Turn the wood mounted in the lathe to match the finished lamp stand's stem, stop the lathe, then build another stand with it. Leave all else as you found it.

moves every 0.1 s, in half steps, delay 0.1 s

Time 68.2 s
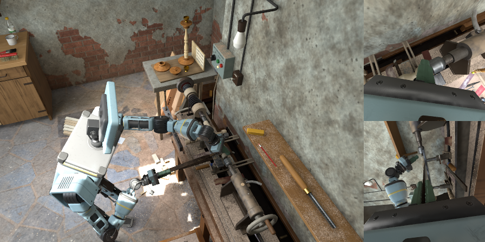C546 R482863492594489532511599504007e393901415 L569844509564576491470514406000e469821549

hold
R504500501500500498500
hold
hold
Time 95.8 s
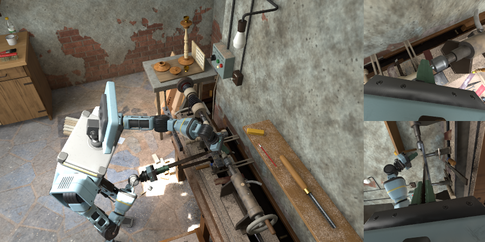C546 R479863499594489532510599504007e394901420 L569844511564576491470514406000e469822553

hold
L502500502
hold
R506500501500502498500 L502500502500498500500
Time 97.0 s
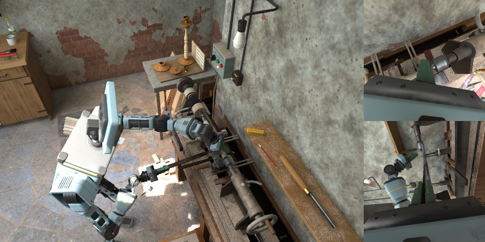C546 R480863499594489532511599504007e393902420 L569844512564576492471514405000e469822553

hold
R508500502500500498500 L502502500
hold
hold
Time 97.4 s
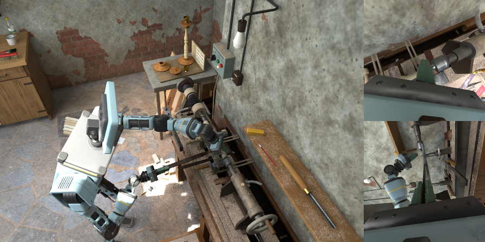C546 R480864499594488532511599504007e393902420 L569844512564576492471514405000e469822553

hold
R505500503
hold
hold
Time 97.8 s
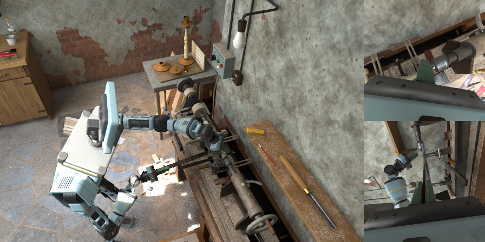C546 R480864499594488532511599504007e392902421 L569844512564576492471514405000e469822553

hold
hold
R506498501
hold
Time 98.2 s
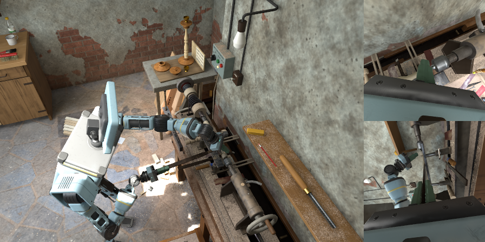C546 R480864499594488532512599504007e392902420 L569844512564576492471514405000e469822553

hold
hold
hold
L500500502
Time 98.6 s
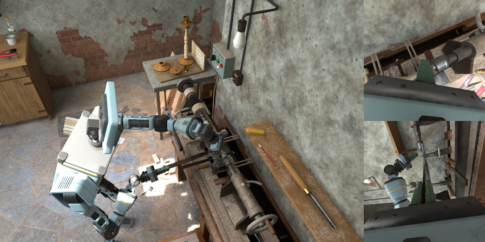C546 R480864499594488532511599504007e393902420 L569844512564576492471514405000e469822553

hold
L501502504
hold
hold
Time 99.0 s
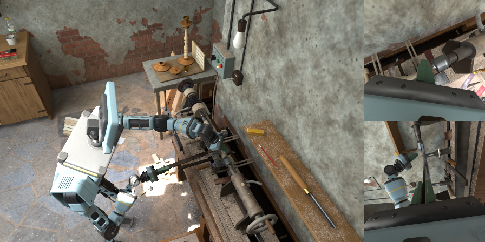C546 R480864499594488532511599504007e393902420 L569844513564576492471514405000e469823554

L500500500
R506500501500500498500 L500500502
hold
L502502502
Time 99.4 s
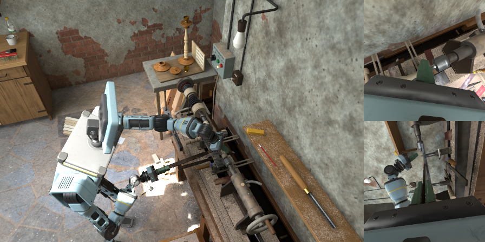C546 R480864499594488532512599504007e393902420 L568844513564576492471514405000e469823554

R505500503 L502502502
hold
L500500502
R506500501500500498500
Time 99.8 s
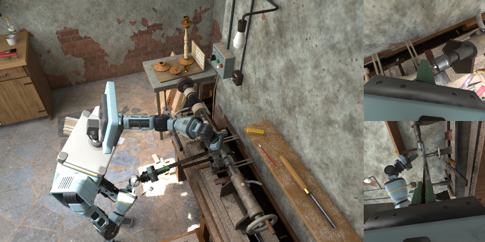C546 R480864499594487532512599504007e392902421 L568844513564576492471514405000e469823555

L501502504
hold
hold
L502500502
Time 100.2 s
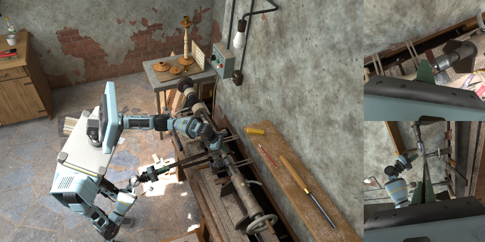C546 R480864499594487532512599505007e392902421 L568844514564576492471514405000e469823555

L502500502
hold
R503500503 L500500502
R504500501 L500500502500498500500
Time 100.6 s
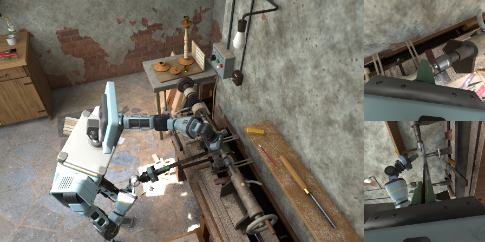C546 R480864499594487532512599504007e392902421 L568844514564576492471514405000e469823556

L501502504
R504500501500500498500
hold
hold
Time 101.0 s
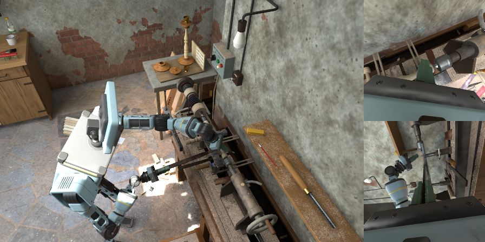C546 R481865499594487532513599505007e392902421 L568844514564576492472514405000e469823556

L500500502
hold
hold
R494490499500502502500 L500502502
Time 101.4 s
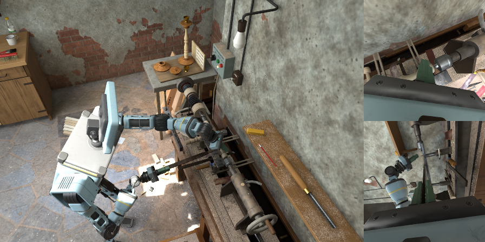C546 R481865499594487532513599505007e392902421 L568844515564576492472514405000e469823556

R483482494499500504500
R480482497500500502500
R485486503 L500498502
R492488508501500496500
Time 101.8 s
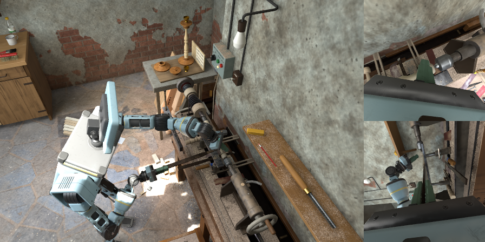C546 R478862499594490532509600503007e392902421 L568844515564576492472514405000e469824557

R495490511
R498494508 L500500502
R501496504500500498500
R505498503500500500500 L498500502
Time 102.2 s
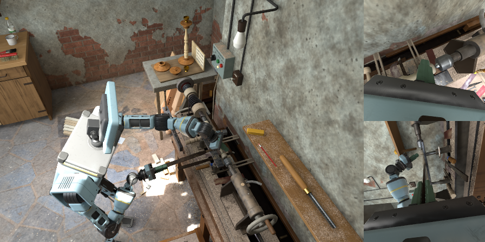C546 R477862500594491532509600503007e393902423 L568844516564576492472514405000e469824557

R508496502
R506500501 L500500502
R504500501 L500500502
R504500501 L500500502
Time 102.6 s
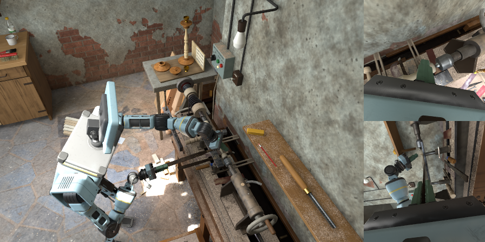C546 R478861501594491532508600503007e393902423 L568844516564576492472514405000e469824558

Re509496496 L500500502
R504500501
R506500501 L502500502
L500500502
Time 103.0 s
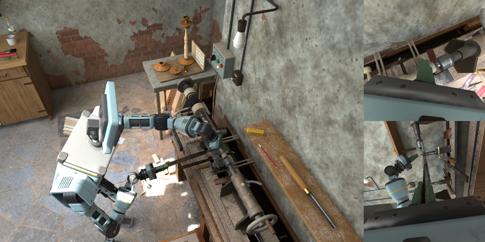C546 R478862501594491532509600503007e394902422 L568844516564576492472514405000e469824558

R506498501500500498500 L499500504
hold
R506500501 L502502502500498500500
hold
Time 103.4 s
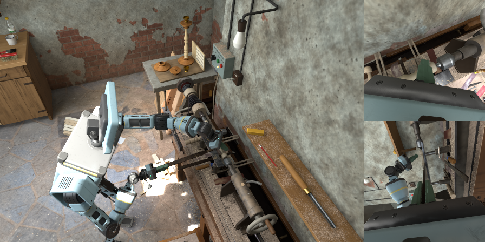C546 R478862501594491532509600503007e394902422 L567844517564576492472514405000e469824559

hold
R506498501500500498500 L500500502
hold
hold
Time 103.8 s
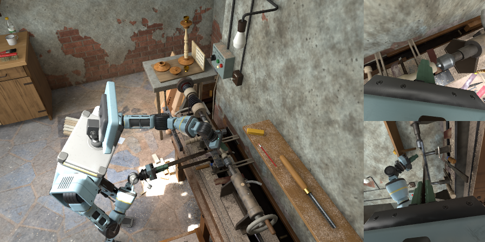C546 R479862501594490532509600503007e394902422 L567844517564576493473514405000e469824559

R504500501 L502502500
hold
R504500501
R503500503
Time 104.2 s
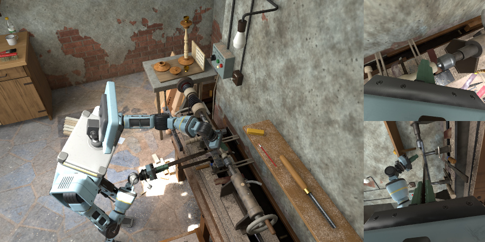C546 R479862501594490532509600503007e394902422 L567844517564576493472514405000e469824559

R503500503500500498500
hold
hold
R504500501
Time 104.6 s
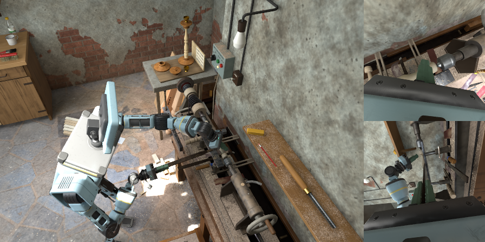C546 R479862501594490532509600504007e394902422 L567844517564576493472514405000e469824559

hold
hold
hold
R504500501500500498500
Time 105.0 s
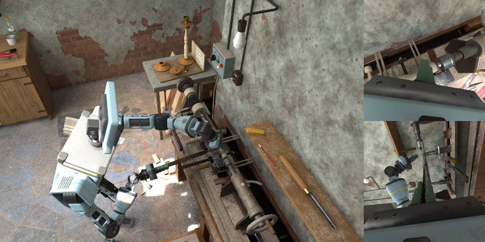C546 R479862501594490532510599504007e394902422 L567844517564576493472514405000e469824559

R506502501
R506502501500500498500
L502502498
L502502498
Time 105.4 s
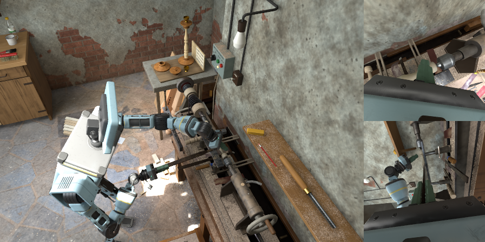C546 R479863501594489533510599504007e393902422 L567844517564576493473514405000e469824559

R504500501500500498500
hold
L500500500
R505500503 L502500498
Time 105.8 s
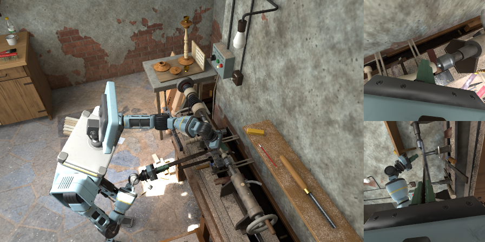C546 R479863501594489533511599504007e393902422 L567844517564576493472514405000e469824558

hold
R504500501500500498500 L502502498
hold
R504500501
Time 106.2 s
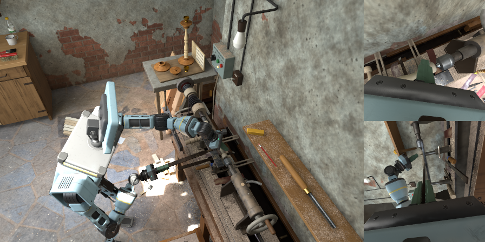C546 R479863501594489533511599504007e393902422 L568844516564576493472514405000e469824558

L500500498
R503500503500500498500 L500500498500502500500
L500500498
hold
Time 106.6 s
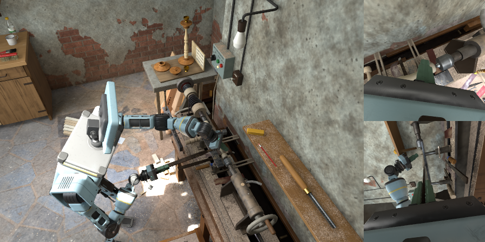C546 R479863501594488532511599504007e393902423 L568844516564576492472514405000e469824558

R504498501500500498500
L500500498
hold
R504500501
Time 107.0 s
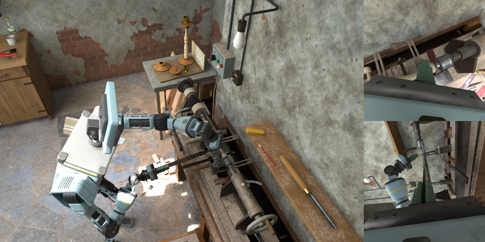C546 R479864501594488532511599504007e393902422 L568844515564576492472514405000e469824557

L502500498
R502500500
R502500500
hold
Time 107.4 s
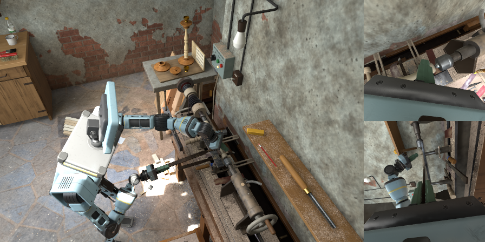C546 R480864501594488532512599504007e392902422 L568844515564576492472514405000e469824557

L500500498
R498500500500500498500
R495500497501500496500 L500500498
R495496495501500494500
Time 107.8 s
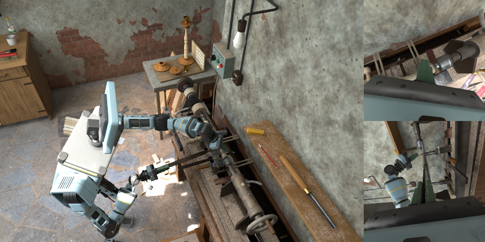C546 R479864501594487532512599504007e391903422 L568844515564576492472514405000e469824557

R496492491
R499492487 L498500498
R503494488503500495500
R503496495503500497500 L500500498
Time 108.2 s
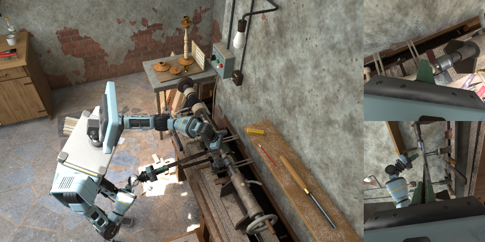C546 R479864499594487533513599504007e391902420 L568844515564576492472514405000e469824556

R504500499
R506498501500500498500
R507500504
R505498503
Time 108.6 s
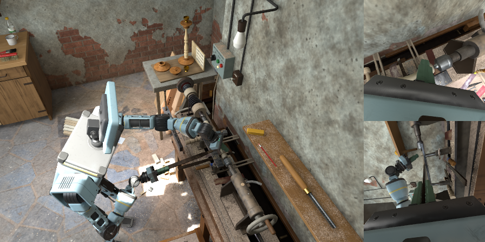C546 R480864499594487533512599504007e392902421 L568844515564576492472514405000e469824556

R504498501
hold
hold
hold
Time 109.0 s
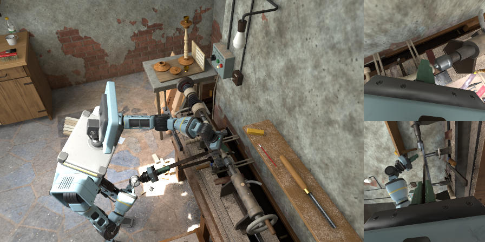C546 R481864499594487533512599505007e392902421 L568844515564576492472514405000e469824556

hold
hold
R502500500
hold
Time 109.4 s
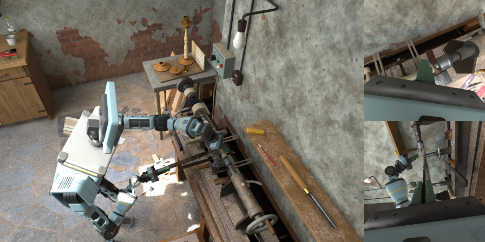C546 R481864499594487533512599505007e392902421 L568844515564576492472514405000e469824556

L500500502
hold
L499500504
R502500500
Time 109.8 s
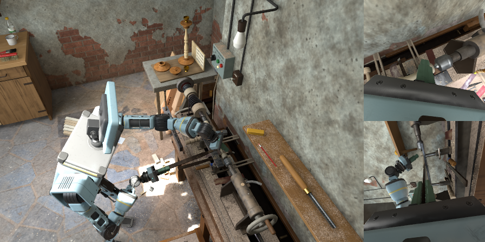C546 R481864499594487533513599505007e392902421 L568844515564576492472514405000e469824557

L499500504
hold
L499500504
R498494500
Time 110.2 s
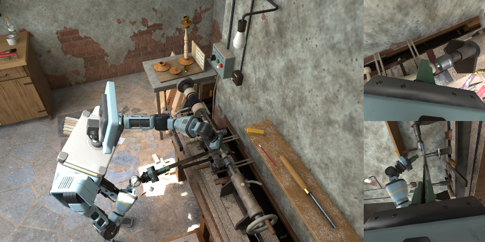C546 R481865499594486533513599505007e392902421 L568844516564576492472514405000e469824557

R486484497499502504500 L499500504
R478480497499500504500e512494494
R480482508e508496502 L497500503
R486486515501500496500e501500515
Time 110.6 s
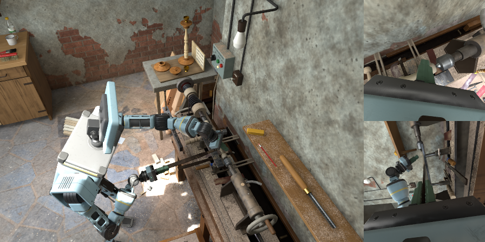C546 R478862499594490532509600503007e393902420 L568844516564576492472514405000e469824558

R491488522e497504522 L499500504500498500500
R494492519e500502518
R500496510500498498500e504500511 L500500502
R503498503500498500500e505498505 L499498504
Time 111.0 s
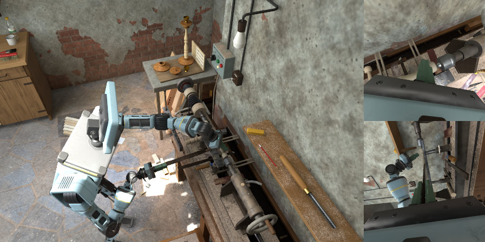C546 R476861503594491532509600503007e394902424 L568844517564576493472514405000e469824559

R506498501
R506498501502502498500 L498500502
R506500501 L498502502
L499500504
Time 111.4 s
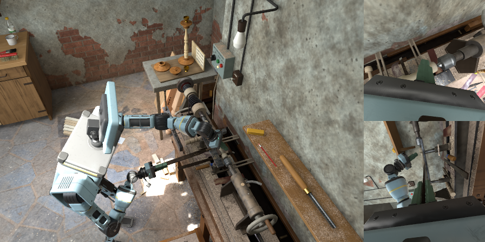C546 R477861503594492533507600503007e394902425 L567844517564576493472514405000e469825560

R506500499
R506500499500500498500 L500500502
R504500501
hold
